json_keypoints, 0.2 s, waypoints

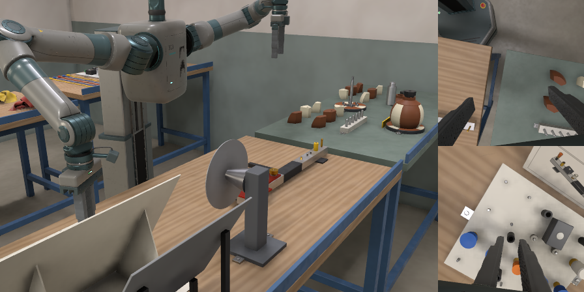R 184 -743 70, 0 0 -100, 10 -100 0, 26. L 446 375 371, 0 0 -100, 0 100 0, 128. Base. Camera 830 -1604 648, -30 89 -33, 95 31 -1
{"right": {"points": [184.3, -742.5, 190.0, 182.0, -719.9, 70.0, 186.4, -765.4, 70.0]}, "left": {"points": [446.6, 375.1, 490.5, 446.4, 449.2, 370.6, 446.4, 301.2, 370.5]}, "base": [0.0, 0.0, 0.000]}

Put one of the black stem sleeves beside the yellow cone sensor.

{"right": {"points": [184.5, -742.4, 168.0, 182.1, -719.9, 48.0, 186.5, -765.3, 48.0]}, "left": {"points": [446.8, 375.2, 490.5, 446.5, 449.2, 370.5, 446.5, 301.2, 370.5]}, "base": [0.0, -0.2, 0.000]}
